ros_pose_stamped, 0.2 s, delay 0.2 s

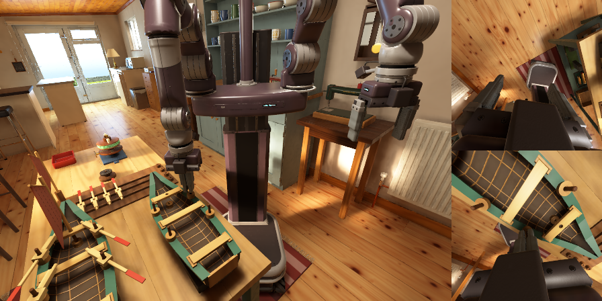R 371 -201 139, -1 0 -100, -5 -100 0, 6. L 404 288 309, 0 0 -100, 0 -100 0, 94. Base. Camera 872 -42 519, -89 -7 -46, -4 100 -6
right_pose: {position: {x: 0.3712, y: -0.2014, z: 0.1386}, orientation: {x: -1.000, y: 0.025, z: 0.004, w: 0.001}}
right_gripper: {position: 0.0060}
left_pose: {position: {x: 0.4044, y: 0.2879, z: 0.3093}, orientation: {x: 1.000, y: 0.000, z: -0.001, w: 0.000}}
left_gripper: {position: 0.0940}
base: {forward: 0.0000, left: 0.0000, turn_left: 0.000}

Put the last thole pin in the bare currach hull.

right_pose: {position: {x: 0.3709, y: -0.2012, z: 0.1363}, orientation: {x: -1.000, y: 0.024, z: 0.004, w: 0.001}}
right_gripper: {position: 0.0063}
left_pose: {position: {x: 0.4043, y: 0.2881, z: 0.3093}, orientation: {x: 1.000, y: 0.000, z: 0.000, w: 0.000}}
